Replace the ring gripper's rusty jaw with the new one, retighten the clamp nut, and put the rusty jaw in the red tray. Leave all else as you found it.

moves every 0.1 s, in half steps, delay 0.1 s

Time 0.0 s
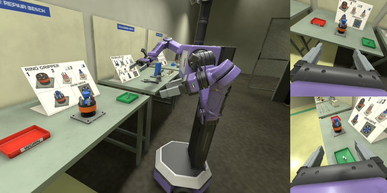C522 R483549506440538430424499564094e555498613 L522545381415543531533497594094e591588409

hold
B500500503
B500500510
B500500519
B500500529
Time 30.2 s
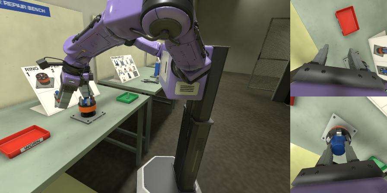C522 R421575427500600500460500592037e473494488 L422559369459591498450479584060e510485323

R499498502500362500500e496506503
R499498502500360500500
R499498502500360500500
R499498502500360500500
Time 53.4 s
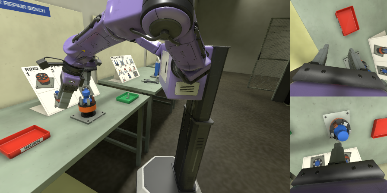C522 R420561434486599494462489408000e475488503 L422559369459591498450479584060e510485323

R501502494502500496540
R503508484504500491540
R504518473508500484525
R506528465508500479500
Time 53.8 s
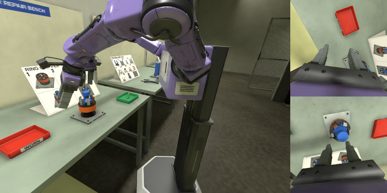C522 R420562432489599496461492408056e474489499 L422559370459591498450479584060e510485323

R506536470507500481500
R504544478504500487500
R503546490
R502542496
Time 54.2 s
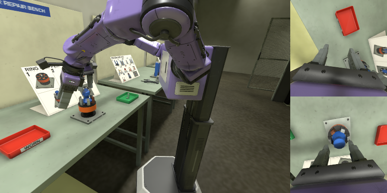C522 R421567428499600499461499408058e473494492 L422559369459591498450479584060e510485323

R500532500
R500522500
hold
hold
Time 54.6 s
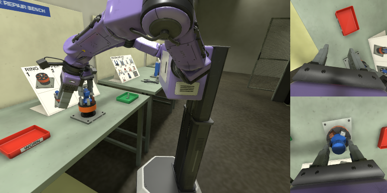C522 R421573427500600500461500408058e472497491 L422559369459591498450479584060e510485323

hold
R500500500500500500460
R500500500500500500460
R500500500500500500460
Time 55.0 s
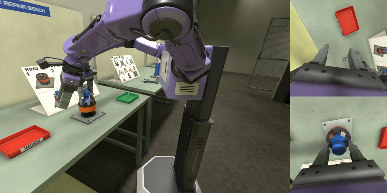C522 R421574427500600500461500408037e472498491 L422559369459591498450479584060e510485323

R502500501500500500463
hold
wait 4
R500494500 L500500500500500500466
R500484500500504500500
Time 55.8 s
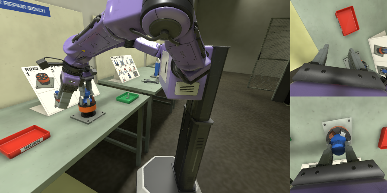C522 R421574427500600500461500408037e472498491 L422559369459591498450479584052e510485323

R500466500500510500500
R502448501500520500500 L502498501
R501432503499530502500
R501426507497538505500
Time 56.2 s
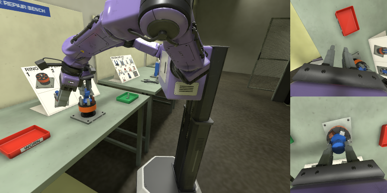C522 R421571427501600500452500412037e472496491 L421560369459591498450480584026e510485323

R499428515495542511500
R501456525494542513500
R497488525494536513500
R494498517494522508500
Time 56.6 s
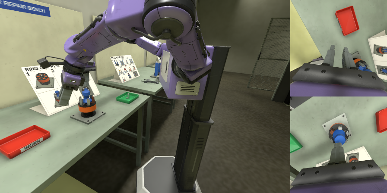C522 R421561430493600497433493426000e474490497 L423559369459591498450479584026e510485323

hold
R501498503499502502500
hold
hold
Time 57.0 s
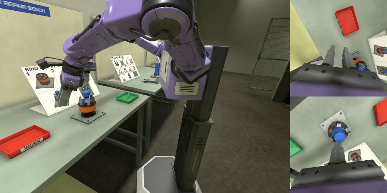C522 R420561431491600496430491429000e475489499 L422559369459591498450479584026e510485323

hold
R500500500500500500540
R500500500500500500540
R502498501500500500540
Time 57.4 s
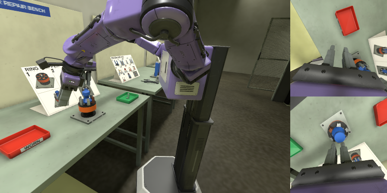C522 R420561431491600496430491429041e475489499 L422559369459591498450479584026e510485323

R500500500500500500518
R500500500
R500506496502500496500
R502512487504500491500
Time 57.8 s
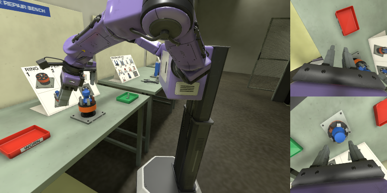C522 R420561431492600496430491429059e474489499 L422559369459591498450479584026e510485323

R503526479506500487500
R503540475507500486500
R503550479505500489500
R501552489
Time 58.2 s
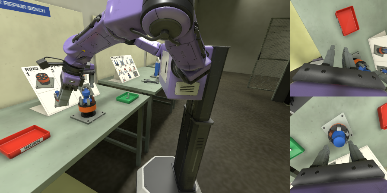C522 R421567428499600500430499429059e473494491 L422559369459591498450479584026e510485323

R502544496
R502534501
R502520501
hold
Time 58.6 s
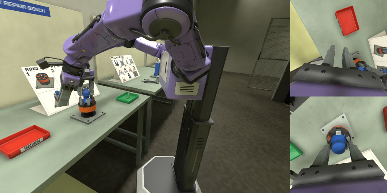C522 R421573427500600500430500429059e472497490 L422559369459591498450479584026e510485323

hold
R500500500500500500460
R500500500500500500460
R500500500500500500460
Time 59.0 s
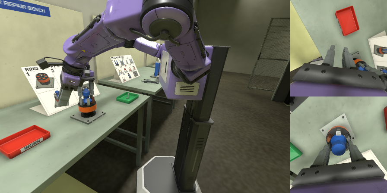C522 R421574427500600500430500429037e472498491 L422559369459591498450479584026e510485323

R500500500500500500490
R500500500500500500490
R500500500500500500490
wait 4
R500492500
R500482500500504500500
R500466500500512500500
R500448500500520500500
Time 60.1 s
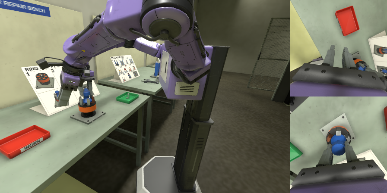C522 R421574427500600500429500429037e472498491 L422559369459591498450479584026e510485323

R498430504498530504500
R498424508497534507500 L507496503
R496432522493536514500 L509500518499504502500
R497464539489534519473 L509506537497508501500
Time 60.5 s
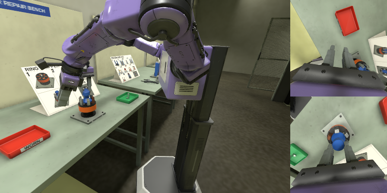C522 R420566428499600499420499440027e473493492 L422559369459591498450479584026e510485323

R493488541489526519500 L503510548498512499500
R495496529491516514500 L501508538
hold
L503500504
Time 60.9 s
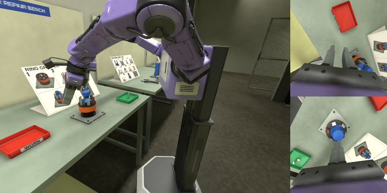C522 R419561434488599494412486455000e475488503 L423561376459591499454480587026e507484325

hold
hold
hold
R500504496502500496540
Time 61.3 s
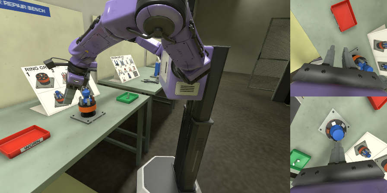C522 R420561434487599495412486456000e475488503 L423561376459591499454480587026e507484325

R502508486504500491540
R505516471508500484540
R506526465508500479522
R506536470506500483500
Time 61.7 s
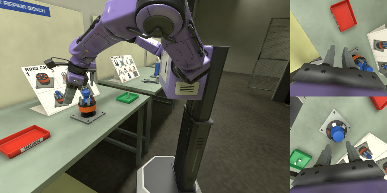C522 R420563432491600497411491456046e474490499 L423560376459591499454480587026e507484325

R505544480503500488500
R503544490
R502540496501500498500
R500532500
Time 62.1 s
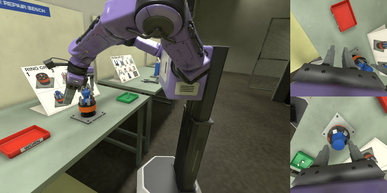C522 R421569428500600500411500455058e472495492 L423561376459591499454480587026e507484325

R500522500
hold
hold
hold
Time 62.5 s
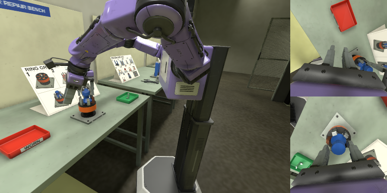C522 R421574427500600500411500455058e472498491 L423561376459591499454480587026e507484325

R500500500500500500460
R500500500500500500460
R500500500500500500460
R500500500500500500490
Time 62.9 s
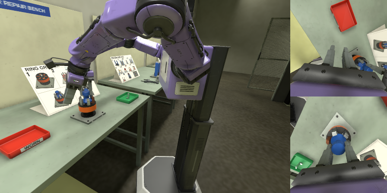C522 R421574428500600500411500455037e472498491 L423561376459591499454480587026e507484325

R500500500500500500490
R500500500500500500490
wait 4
R500500500500454500500
R500498500500410500500
R500496500500376500500
R502496501500366500500
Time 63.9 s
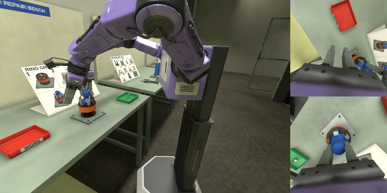C522 R421574427500600500428500430037e471498491 L423561376459591499454480587026e507484325

R502494501500364500500
R502494501500370500500
R502492501500408500500
R502490501500450500500
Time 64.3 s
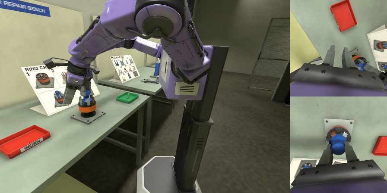C522 R421573427500600500490500401037e471499492 L423561376459591499454480587026e507484325

hold
hold
hold
hold
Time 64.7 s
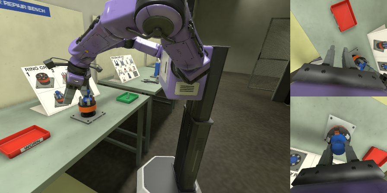C522 R421572427500600499511499401037e471499492 L423561376459591499454480587026e507484325

R502496501
R500494500
R500490500
R500488500
R502486501
R502486501
